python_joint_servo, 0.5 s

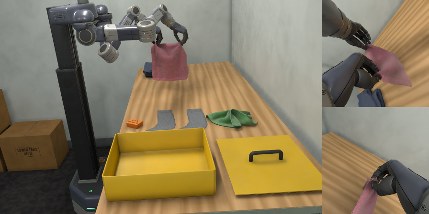R joints -2 90 -76 70 55 -77 74, 567 137 308, -1 26 -97, 100 5 0, 1, tips 17 43 122, 21 60 125, 4 58 124, -13 55 122, -28 57 109. L joints 106 -66 -126 124 -71 -96 -43, 411 138 309, 1 26 -97, -100 6 1, 1, tips 14 -42 122, 21 -59 126, 3 -56 125, -12 -52 121, -28 -54 109. Torso joints 623. Base. Camera 484 -1746 639, -4 93 -38, 100 1 -8
right.servo_j([-0.034, 1.564, -1.328, 1.228, 0.957, -1.342, 1.294])
right.gripper.move(0.001)
right.move_thumb(0.017, 0.043, 0.122)
right.move_index(0.021, 0.060, 0.125)
right.move_middle(0.004, 0.058, 0.124)
right.move_ring(-0.013, 0.055, 0.122)
right.move_little(-0.028, 0.057, 0.109)
left.servo_j([1.854, -1.149, -2.207, 2.162, -1.242, -1.674, -0.744])
left.gripper.move(0.001)
left.move_thumb(0.014, -0.042, 0.122)
left.move_index(0.021, -0.059, 0.126)
left.move_middle(0.003, -0.056, 0.125)
left.move_ring(-0.012, -0.052, 0.121)
left.move_little(-0.028, -0.054, 0.109)
torso.move(0.623)
base.move(0.000, 0.000, 0.000)

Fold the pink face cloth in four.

right.servo_j([-0.097, 1.526, -1.360, 1.173, 0.910, -1.302, 1.320])
right.gripper.move(0.000)
right.move_thumb(0.017, 0.055, 0.117)
right.move_index(0.020, 0.049, 0.122)
right.move_middle(0.004, 0.055, 0.123)
right.move_ring(-0.013, 0.056, 0.122)
left.servo_j([1.841, -1.142, -2.060, 2.218, -1.157, -1.585, -0.818])
left.gripper.move(0.000)
left.move_thumb(0.017, -0.055, 0.117)
left.move_index(0.020, -0.047, 0.122)
left.move_middle(0.004, -0.052, 0.123)
left.move_ring(-0.013, -0.052, 0.121)
torso.move(0.626)
